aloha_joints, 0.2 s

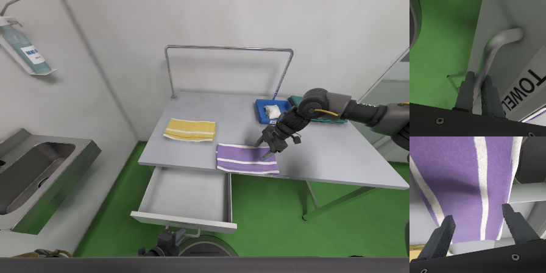R joints 91 48 -100 101 -64 13 50, 514 -258 885, -4 37 -93, -100 -8 0, 70. L joints 8 36 -110 128 70 -41 -70, 221 96 699, 57 -45 -69, 75 -7 66, 12. Torso joints 707. Base. Head 0 47. Camera 130 1 1403, 68 0 -73, 0 -100 0
[0.141, 0.626, -1.918, 2.238, 1.226, -0.710, -1.223, 0.11, 1.581, 0.833, -1.742, 1.763, -1.120, 0.231, 0.876, 0.64, 0.707, 0.000, 0.000, 0.000, -0.001, 0.822]

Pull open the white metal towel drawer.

[0.112, 0.639, -1.893, 2.246, 1.188, -0.706, -1.212, 0.00, 1.583, 0.834, -1.741, 1.764, -1.122, 0.232, 0.877, 0.64, 0.706, 0.000, 0.000, 0.000, -0.003, 0.822]
